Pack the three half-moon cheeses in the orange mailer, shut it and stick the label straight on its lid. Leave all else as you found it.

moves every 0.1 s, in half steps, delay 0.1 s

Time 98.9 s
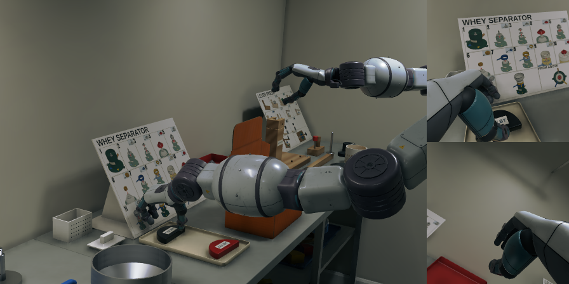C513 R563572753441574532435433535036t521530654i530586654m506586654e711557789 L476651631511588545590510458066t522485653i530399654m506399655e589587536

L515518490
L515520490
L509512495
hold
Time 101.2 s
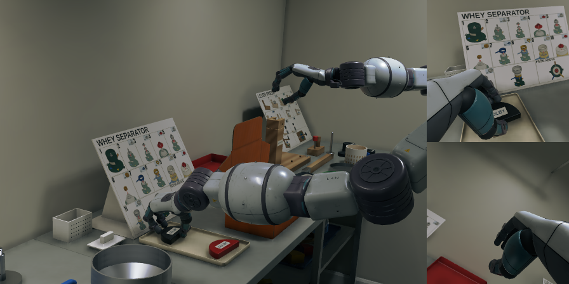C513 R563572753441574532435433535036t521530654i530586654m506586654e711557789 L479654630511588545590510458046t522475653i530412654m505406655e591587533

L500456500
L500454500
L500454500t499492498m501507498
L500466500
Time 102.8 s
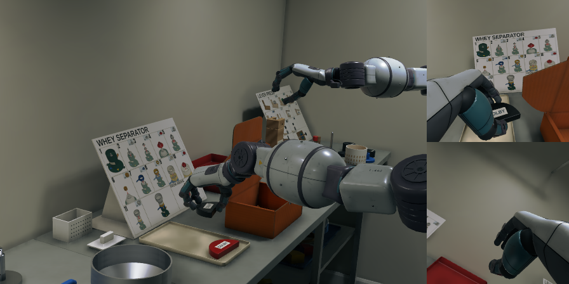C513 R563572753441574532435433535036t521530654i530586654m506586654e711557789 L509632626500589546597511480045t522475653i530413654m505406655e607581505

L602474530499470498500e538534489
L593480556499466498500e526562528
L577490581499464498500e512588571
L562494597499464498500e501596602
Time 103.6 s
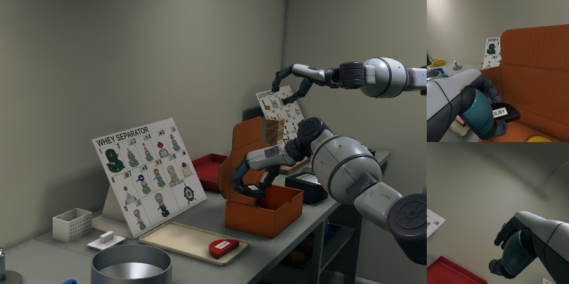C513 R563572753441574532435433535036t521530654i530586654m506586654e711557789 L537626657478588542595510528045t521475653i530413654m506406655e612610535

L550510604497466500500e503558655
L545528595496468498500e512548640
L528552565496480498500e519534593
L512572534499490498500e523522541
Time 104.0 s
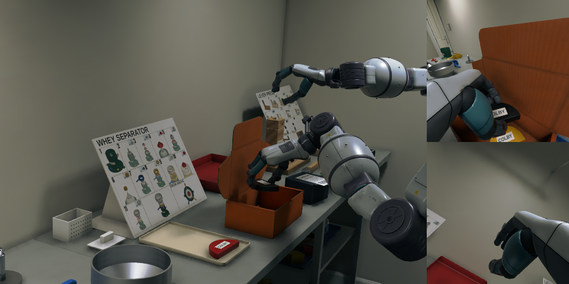C513 R563572754441574532435433535036t521530654i530586654m506586654e711557789 L545630675470589536587510547045t520475653i530413654m506406655e614620561

L502586509e524518504
L500580503e522514495
L500560500
L500542500
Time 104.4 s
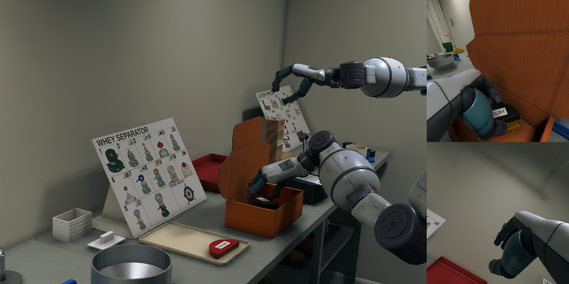C513 R563572753441574532435433535036t521530654i530586654m506586654e711557789 L545646676470589535587510549045t520475653i530413654m506406655e619623561

L500524500
L500508500
Lt500491499i499499501
hold
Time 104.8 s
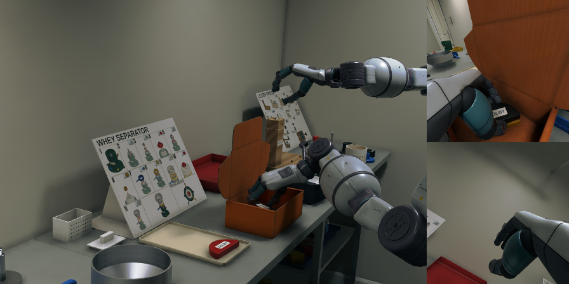C513 R563572753441574532435433535036t521530654i530586654m506586654e711557789 L546649676470589535587510548045t521475653i530413654m506406655e620624561

Lt500494499m500506498
Lt500498500i500500499m500502500
Lt500501500m501500500
Li501499500m500499500
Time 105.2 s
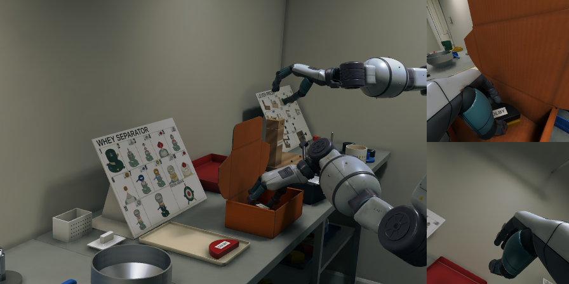C513 R563572753441574532435433535036t521530654i530586654m506586654e711557789 L546649676470589535587510548046t521476653i530413653m506405655e620624561

Lt500501500
Lt500501500i500498501m500499500
Lt500503500i500496500m500497500
Lt500507500i500489500m500494499
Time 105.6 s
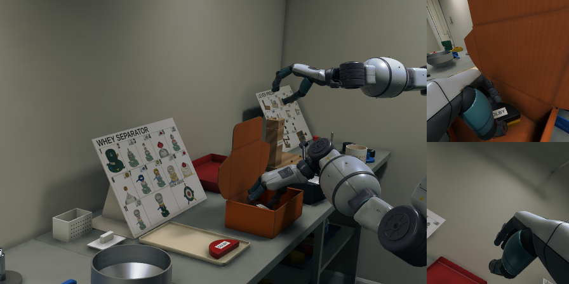C513 R563572753441574532435433535036t521530654i530586654m506586654e711557789 L546649676470589535587510548049t521477653i530412654m506404655e620624561

Lt500507500i500487500m500494499
Li499492500m500497499
Lt501502500m500501500
Lm500501500
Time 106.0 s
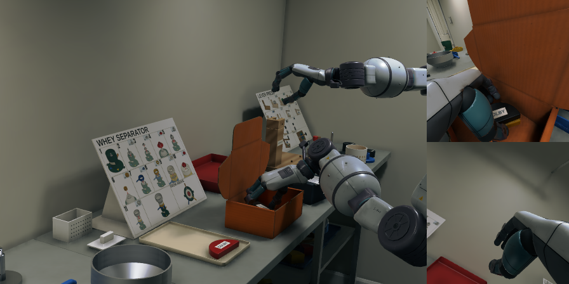C513 R563572753441574532435433535036t521530654i530586654m506586654e711557789 L546649676470589535587510548065t521485653i530400654m506399654e620624561

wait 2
L500498500
L500480500
L500456500
L500426503e476486509
L499414498e468480505
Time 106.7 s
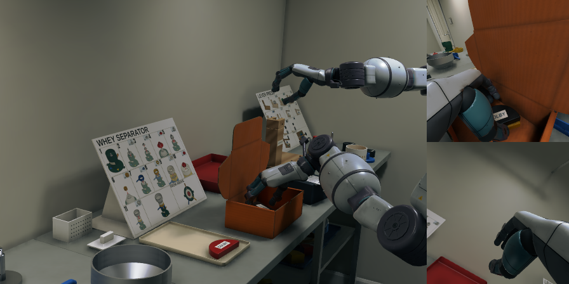C513 R563572753441574532435433535036t521530654i530586654m506586654e711557789 L545643676470589535587510549065t521485653i530400654m506399654e618623562

L491414476500508500500
L482432447500518500500
L473462416500528500500e483460385
L467486397500534500500e491448354
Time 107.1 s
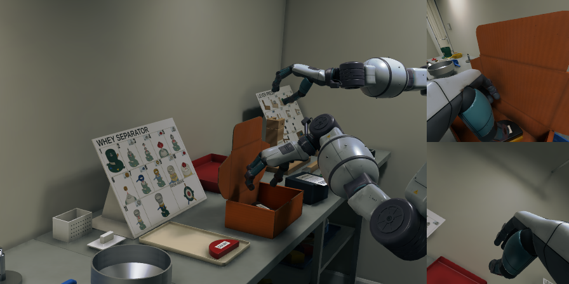C513 R563572754441574532435433535036t521530654i530586654m506586654e711557789 L543627669473589537590510541065t521485653i530400654m506399654e613616550

L464500390500536500500e500434339
L464500390502538499500e507420342
L465500391502538499500e511408346
L465502391503538500500e513398355
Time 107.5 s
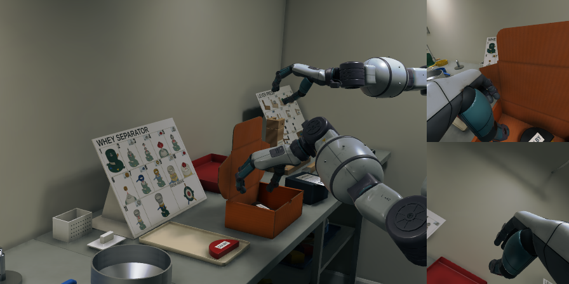C513 R563572753441574532435433535036t521530654i530586654m506586654e711557789 L537627647483589542598510517065t521485653i530400654m506399654e613601518

L465504394503536500500e513390370
L461506400502536499500e509386389
L459512409502536499500e503392415
L458524421502536499500
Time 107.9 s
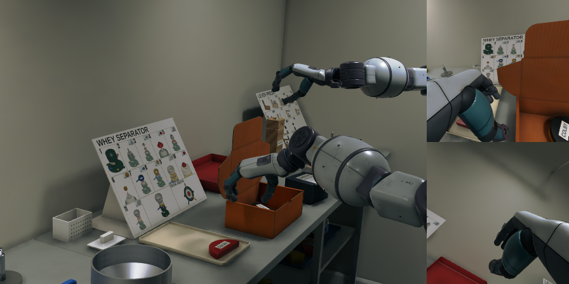C513 R563572753441574532435433535036t521530654i530586654m506586654e711557789 L530628627495589545599510491065t521485653i530400654m506399654e615579496

L457530435503534500500
L456532446503532500500
L456536453502532499500
L457538457502530499500
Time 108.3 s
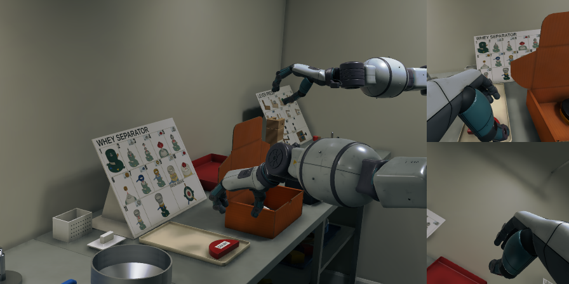C513 R563572753441574532435433535036t521530654i530586654m506586654e711557789 L523634615506589546594510468065t521485653i530400654m506399654e612567491

L462532466501524502500
L472524476500516500500
L487512487500510500500
L495504494
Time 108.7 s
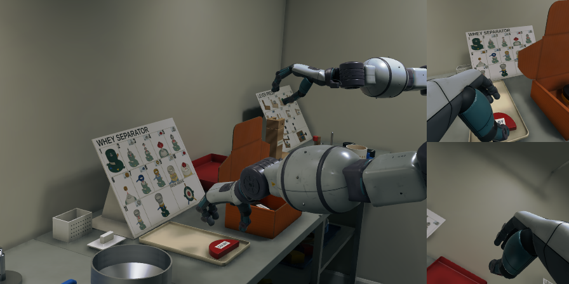C513 R563572753441574532435433535036t521530654i530586654m506586654e711557789 L516640608514588545588510453065t521485653i530400654m506399654e609565493

hold
hold
L497520505
L492538506500502500500
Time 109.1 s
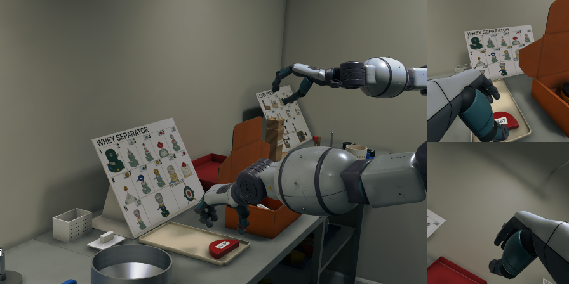C513 R563572753441574532435433535036t521530654i530586654m506586654e711557789 L516641608514588544587510452065t521485653i530400654m506399654e609566493

L489548509
L485542507
L486536511
L483528511
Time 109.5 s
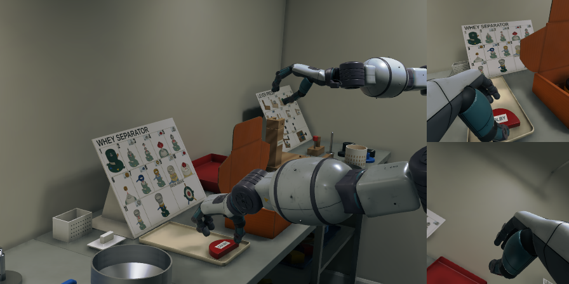C513 R563572753441574532435433535036t521530654i530586654m506586654e711557789 L514649610515588544587510451065t521485653i530400654m506399654e608571497

L482522512
L482518510
L489514506e492504512
hold
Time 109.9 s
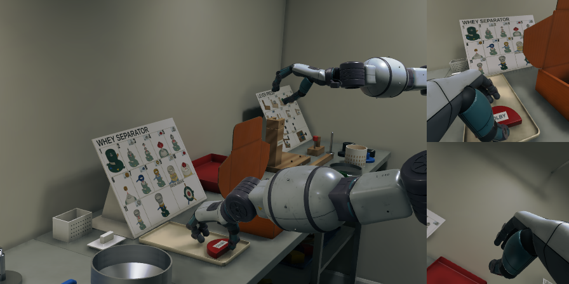C513 R563572753441574532435433535036t521530654i530586654m506586654e711557789 L510654612515588544587510451065t522485653i530400654m506399654e606576502

hold
hold
hold
hold
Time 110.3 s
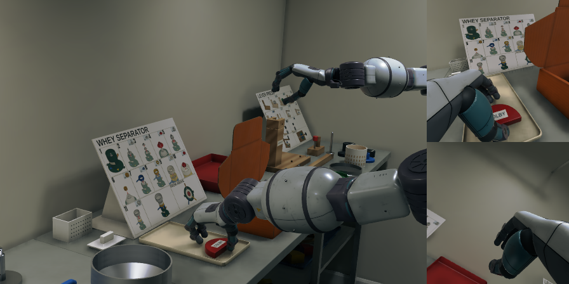C513 R563572753441574532435433535036t521530654i530586654m506586654e711557789 L510654612515588544587510451065t522485653i530400654m506399654e606575502

Lt500496500i500504500m500503500
Lt500493500i500507500m500507500
Lt500490500i500510500m500510500
Lt500489500i500510500m500511500
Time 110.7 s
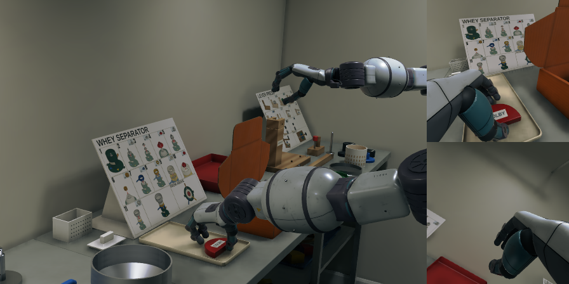C513 R563572753441574532435433535036t521530654i530586654m506586654e711557789 L510654612515588544587510452052t522479653i530406654m506405654e606575502

Lt500499500i500500501m500499500
Lt500497499i500499500m500499499
Lt500493499i500500499m500501499
hold
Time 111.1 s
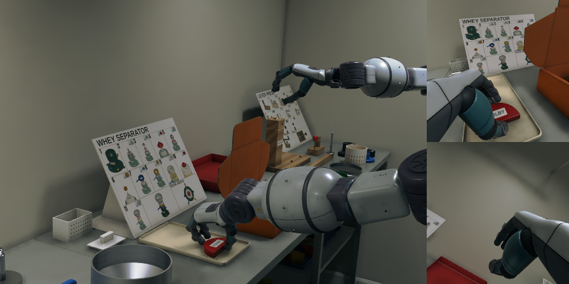C513 R563572753441574532435433535036t521530654i530586654m506586654e711557789 L510654612514588544587510452049t522477653i530409654m505405654e606575502

Lt500492499i500505499m500506499
Lm501507499
Li500504500
Lt499492499m501507499
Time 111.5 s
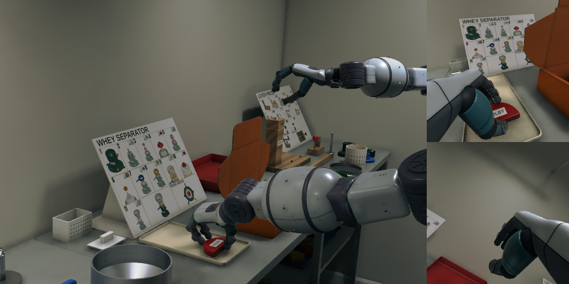C513 R563572753441574532435433535036t521530654i530586654m506586654e711557789 L510654612514588544587510452045t522475653i530413653m506405655e606575502

hold
Lm500508499
L500494500
L500480500
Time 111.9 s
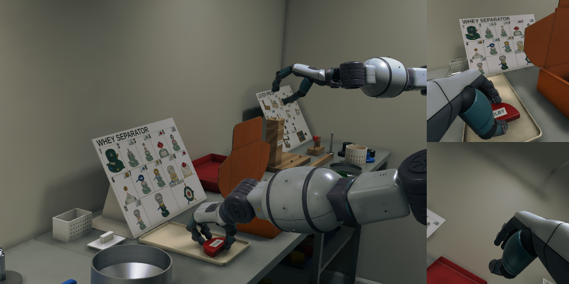C513 R563572753441574532435433535036t521530654i530586654m506586654e711557789 L510654612514588544587510452045t522475653i530413654m506406655e606575502

L500466500
L500456500
L500454500
L498454501
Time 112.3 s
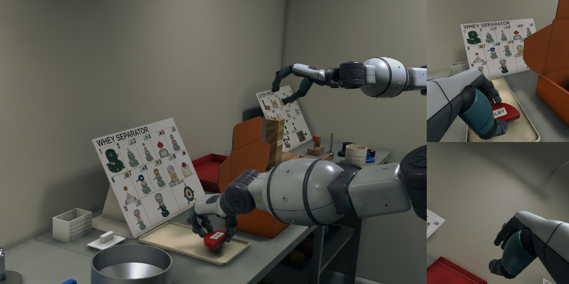C513 R563572753441574532435433535036t521530654i530586654m506586654e711557789 L510646612514589544587510452044t522475653i530414654m505406655e605572499

L498464501
L500482500
hold
hold
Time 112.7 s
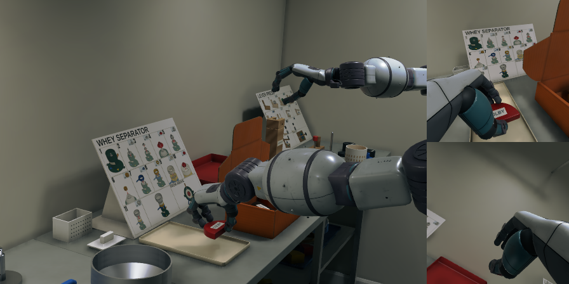C513 R563572753441574532435433535036t521530654i530586654m506586654e711557789 L510642612514589544587510452044t522475653i530414654m505406655e605570498

hold
L509490508500494500500
L520480518500486500500
L531468529500478500500e517504486
L539462535500472500500e525524490
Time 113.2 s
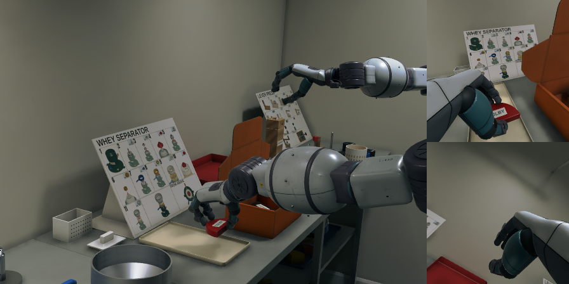C513 R563572753441574532435433535036t521530654i530586654m506586654e711557789 L512639614512588545590510457044t522475653i530414654m505406655e607569496

L544458544500468500500
L545456551500464500500
L545464561500464500500
L547474570499462498500
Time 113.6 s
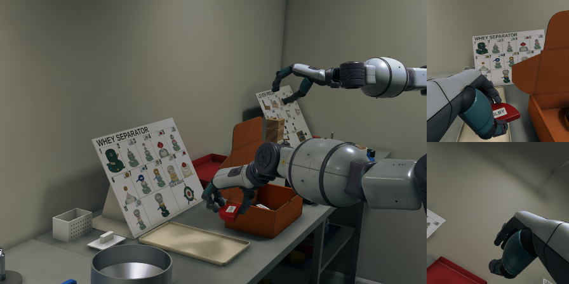C513 R563572753441574532435433535036t521530654i530586654m506586654e711557789 L520632622503588547597510476044t522475653i530414654m505406655e611575496

L549484581499462498500
L549490591498462501500
L550496599498464501500e496598612
L550498601497464500500e492592626
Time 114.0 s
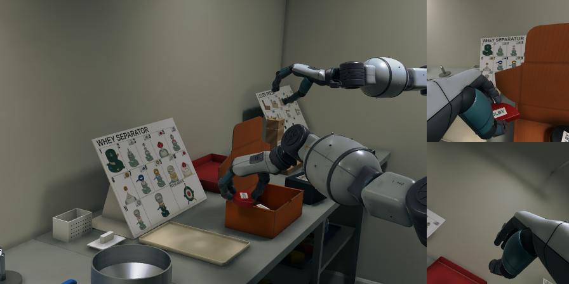C513 R563572753441574532435433535036t521530654i530586654m506586654e711557789 L530627640488588545599510506044t522475653i530414654m505406655e612598515

L548498603497464500500e492586638
L551502603499464498500e497580647
L550502604499464498500e501570655
L548506603497464500500e503556655
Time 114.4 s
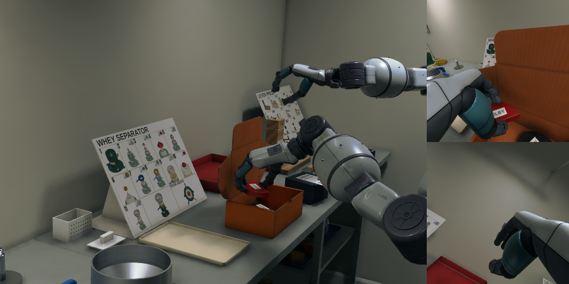C513 R563572753441574532435433535036t521530654i530586654m506586654e711557789 L539626660477588541594510531044t522475653i530414654m505406655e612614543

L540526586497472500500e511542626
L528554560497480500500e519532583
L514574530e523524538
L503574510e522516511
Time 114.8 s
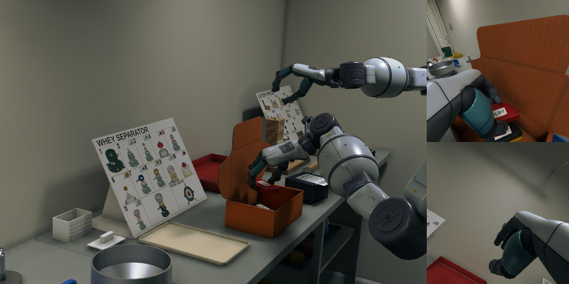C513 R563572754441574532435433535036t521530654i530586654m506586654e711557789 L545631674470588536587510547044t522475653i530414654m505406655e614620560

L498558501e516510497
L500544500e512506495
L501524502500500500500
hold
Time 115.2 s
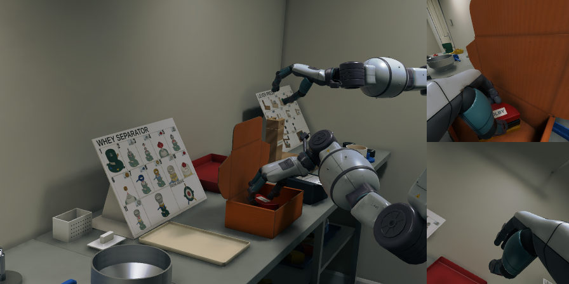C513 R563572753441574532435433535036t521530654i530586654m506586654e711557789 L545644676470589535587510548044t522475653i530414654m505406655e618623561

hold
hold
hold
hold
Lt499495499m501505498
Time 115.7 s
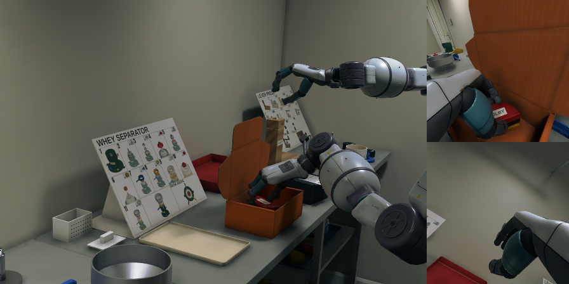C513 R563572753441574532435433535036t521530654i530586654m506586654e711557789 L546644676470589535587511548044t522475653i530414654m505406655e618623561

Lt500499500m500501500
Lt500501500i500499500m500499500
hold
Lt500501500i500498500m500499500
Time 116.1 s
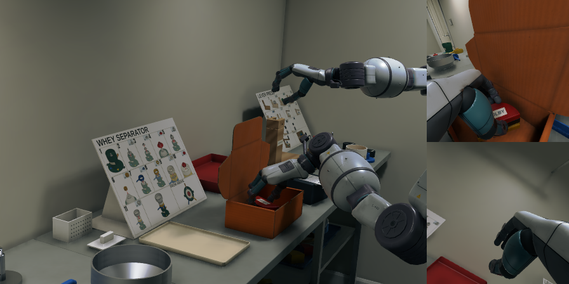C513 R563572753441574532435433535036t521530654i530586654m506586654e711557789 L546644676470589535587511548047t522477653i530414653m505404655e618623561

Lt500501500i500498500m500499500
Lt500504500i500494500m500496500
Lt500507500i500487501m500493500
Lt500510500i500484501m500492499
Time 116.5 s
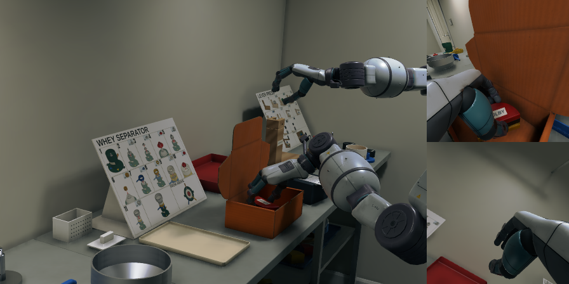C513 R563572753441574532435433535036t521530654i530586654m506586654e711557789 L546644676470589535587510548053t522479653i530410653m505402655e618623561

Lt500507500i500489501m500495499
Li500496500m500499499
hold
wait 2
L500492500
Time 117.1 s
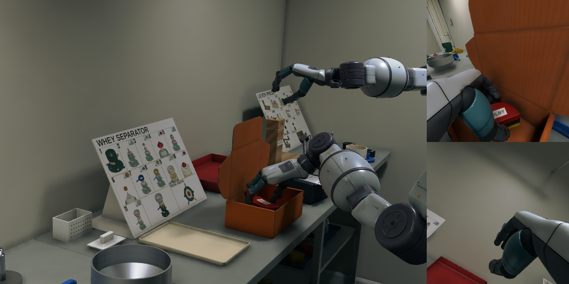C513 R563572753441574532435433535036t521530654i530586654m506586654e711557789 L546644676470589535587510548070t522487653i530397654m505396654e618623561

L500472500
L500448500
L499424498e474484509
L498416494498504504500e469478500
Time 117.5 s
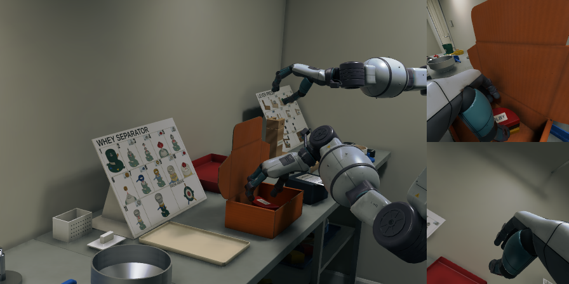C513 R563572753441574532435433535036t521530654i530586654m506586654e711557789 L546635676470589535587510548070t522487653i530397654m505396654e616621562

L499428483495512512500e471474472
L501452473491520520500
L501472463490522526500
L501482463490524529500
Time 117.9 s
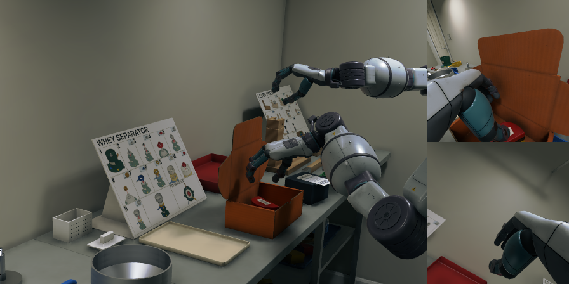C513 R563572753441574532435433535036t521530654i530586654m506586654e711557789 L545624672464587534589522539070t522487653i530397654m505396654e612617557

L501488463489524527500
R498500494 L501488463490524526500
R491502476 L501490463490526526500e497460412
R482506450 L502490462490526526500e498456413
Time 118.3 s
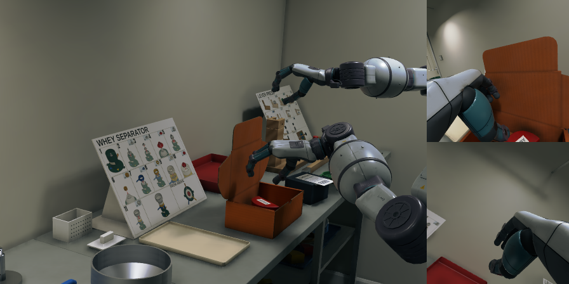C513 R562572752441574532435433535036t521530654i530586654m506586654e709558788 L545620663452581535588544519070t522487653i530397654m505396654e611610536

R472508422 L499488462492524528500e501454416
R467508406 L499488462492524528500
R466508399e407542463 L499490462490524526500
R465510397e405540457 L501490463490524526500
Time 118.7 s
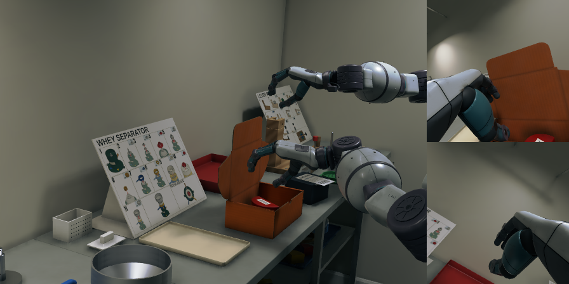C513 R556574734441574532435433535036t521530654i530586654m506586654e694566783 L545618656443573538579561501070t522487653i530397654m505396654e612600519

R465510397e405538451 L501488463490526526500
R465508397e406536445 L501488463490526526500
R465510397e408534441 L499488462490524526500
R463512401500502500500e412532438 L499492464492524525500
